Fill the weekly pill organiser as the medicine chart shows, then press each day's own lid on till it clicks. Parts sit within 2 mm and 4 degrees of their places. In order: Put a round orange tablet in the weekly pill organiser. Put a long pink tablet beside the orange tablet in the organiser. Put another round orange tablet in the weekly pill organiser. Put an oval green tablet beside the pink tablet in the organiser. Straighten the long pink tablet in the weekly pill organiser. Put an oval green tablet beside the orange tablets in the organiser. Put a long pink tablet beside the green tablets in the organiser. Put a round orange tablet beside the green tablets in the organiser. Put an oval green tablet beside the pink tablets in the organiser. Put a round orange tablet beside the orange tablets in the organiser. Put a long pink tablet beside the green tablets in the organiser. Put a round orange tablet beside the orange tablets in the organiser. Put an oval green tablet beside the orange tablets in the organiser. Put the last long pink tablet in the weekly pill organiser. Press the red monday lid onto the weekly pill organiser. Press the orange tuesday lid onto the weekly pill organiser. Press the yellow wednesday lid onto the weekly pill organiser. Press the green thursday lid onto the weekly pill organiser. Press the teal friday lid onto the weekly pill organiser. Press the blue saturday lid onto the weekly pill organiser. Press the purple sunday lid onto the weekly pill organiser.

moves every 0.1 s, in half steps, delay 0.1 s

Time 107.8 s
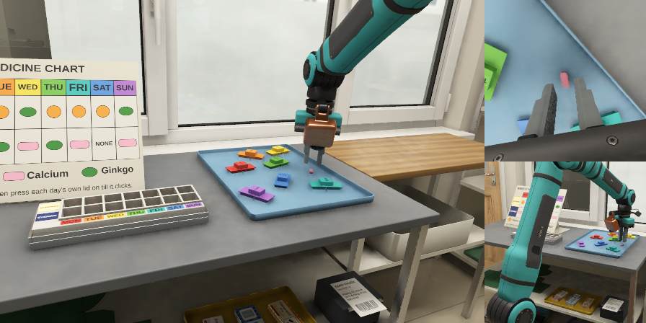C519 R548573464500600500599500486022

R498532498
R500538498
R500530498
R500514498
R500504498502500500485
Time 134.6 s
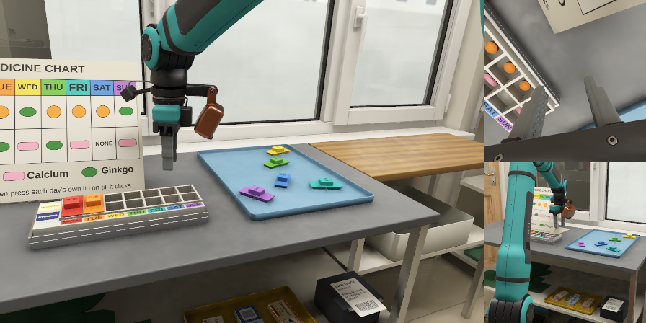C519 R468563429499600500501500600044

R615498633500556498500
R615498634502556498500
R615498634502556500500
R616498635502556500500
R615498634502556499500
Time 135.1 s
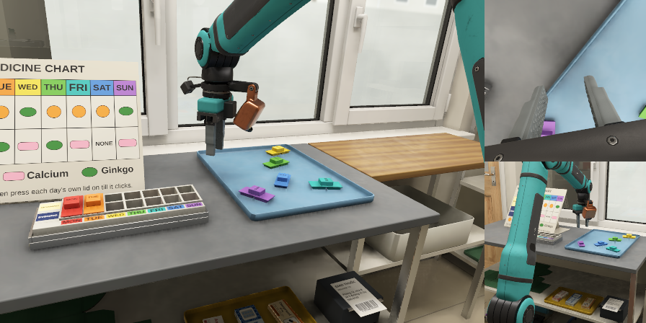C519 R490563455499600500537501593044

R614498636502554499500
R612498635502552499500
R612498634500548500500
R611498632500544500500
R612500631500540500500
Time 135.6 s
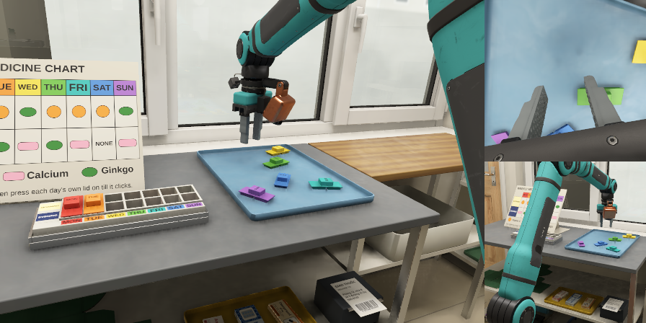C519 R511563481499600500566501575044

R604506621502536499500
R591516607501530499500
R571526582501522499500
R546538555
R523536529501506498500
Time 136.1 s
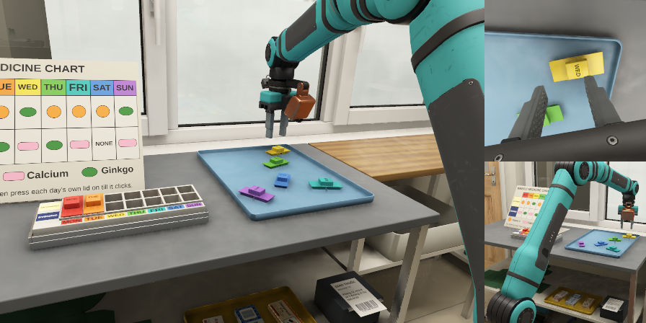C519 R528567501499600499579501561044

R510524510
hold
hold
hold
hold
hold
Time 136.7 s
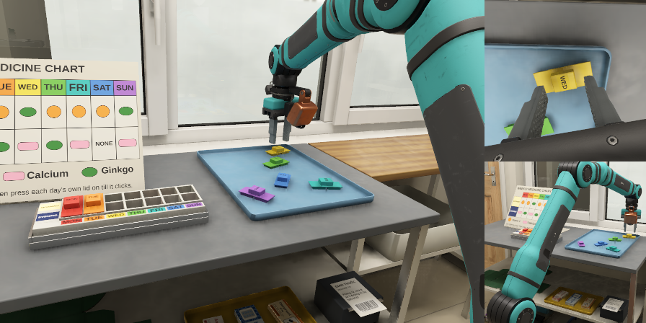C519 R529570503500600500580500560044

hold
R497496498
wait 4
R498516496
R499534494500502500500
R499540494
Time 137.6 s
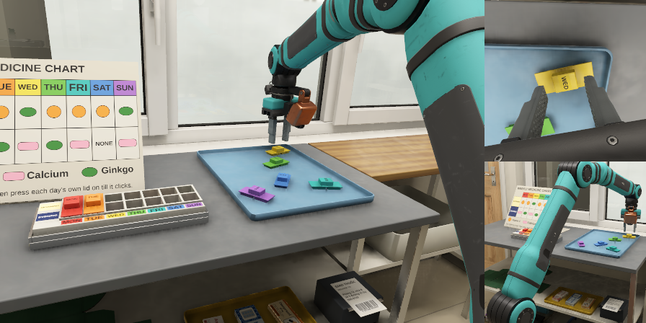C519 R529571502500600500580500560044

R500530497
R500514497
R500504497500500500476
hold
hold
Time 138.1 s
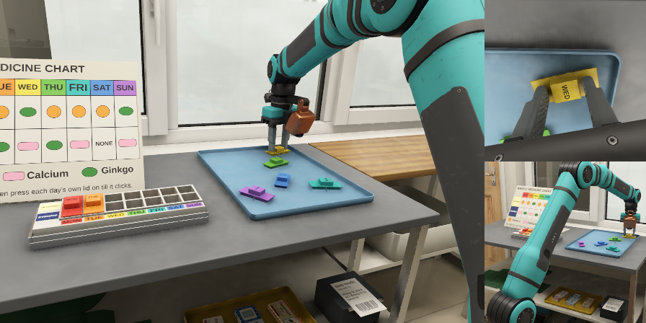C519 R529577502500600500580500560029

hold
R500494497
R500474497
R498448493502498501500
R480420473502492501500
R459406445500484500500
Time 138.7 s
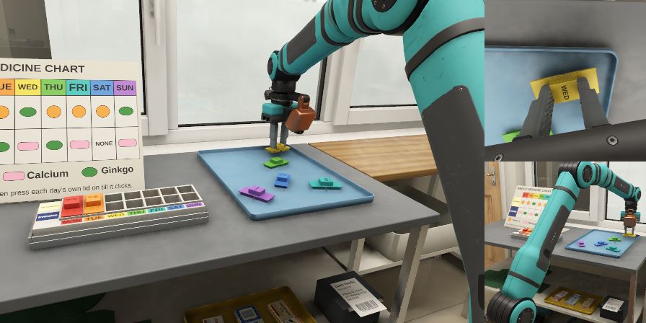C519 R529571501499600500580500560029

R431422412500474500500
R411446386500464500500
R399474369500456500500
R394488362500452500500
R392494360500448500500
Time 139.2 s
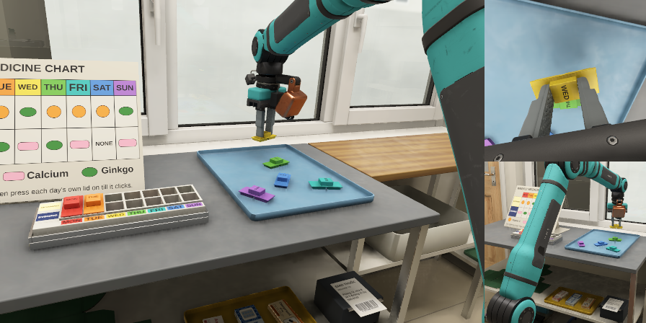C519 R515561484500600500566500575029

R391496359500444500500
R391496359500440500500
R390496358498438501500
R391498358498438501500
R391498358498438501500
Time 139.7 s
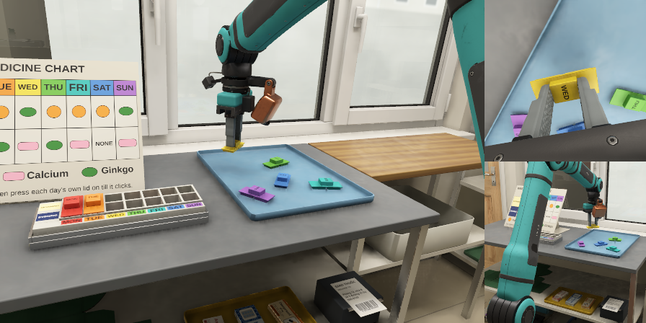C519 R492561455500600500529500596029

R392498359500438500500
R392496360500440500500
R391496361500442500500
R391496361498446500500
R392498361498450502500
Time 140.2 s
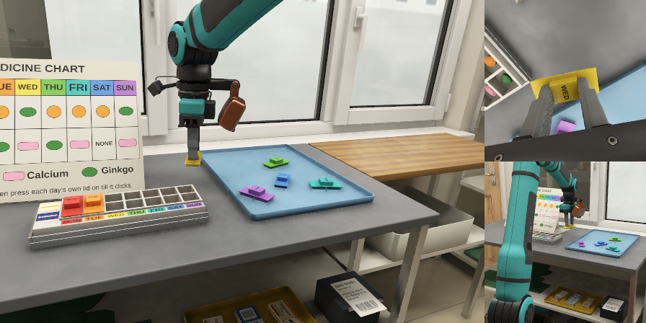C519 R470561428500600501490499599029

R394498360498454502500
R396500364500460502500
R400500369500466502500
R411508384
R426514404
